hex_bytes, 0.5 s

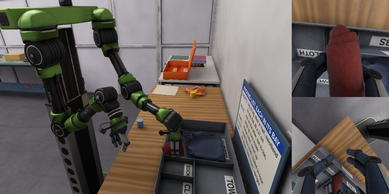R -136 547 668, 0 100 0, -66 0 75, 30, tips 0 -24 145, 12 23 147, -12 23 146. L 131 707 804, 6 100 -6, 23 5 97, 27, tips 0 23 146, 12 -21 147, -12 -21 146. Base. Camera 849, -2 42 91, 100 5 0

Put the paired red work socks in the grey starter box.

7FF7FA803800800800C298008008008008008008008008007FF7FE801800800800CBE8008008008008008008008008008848547DD
